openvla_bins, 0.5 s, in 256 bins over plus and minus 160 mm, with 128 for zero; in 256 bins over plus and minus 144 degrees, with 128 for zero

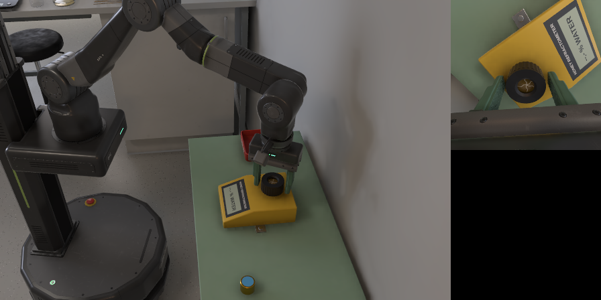R 111 79 1062, 0 77 64, -93 -23 28, 64. Camera 1648, 0 -77 -63

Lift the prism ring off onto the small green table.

127 128 128 128 162 156 149
